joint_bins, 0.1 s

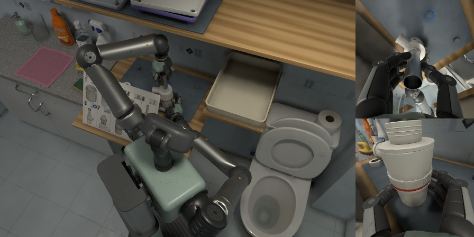R joints 56 -13 -95 94 2 -36 147, 332 445 47, 25 94 -22, 97 -26 2, 61, tips 0 -45 145, 23 37 146, 0 33 146, -23 33 146. L joints 17 140 -6 123 -73 48 -74, 328 453 209, 0 0 -100, 97 -24 0, 27, tips 0 21 145, 23 -16 145, 0 -24 147, -23 -16 145. Torso joints 593. Base. Camera -128 -430 1339, 28 48 -83, 83 -56 -4

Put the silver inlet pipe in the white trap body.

128 128 128 128 128 128 128 92 128 128 128 128 128 128 128 128 128 128 128 128 128 127 128 129 129 127 129 25 128 128 128 128 128 128 128 128 128 128 128 128 128 128 128 128
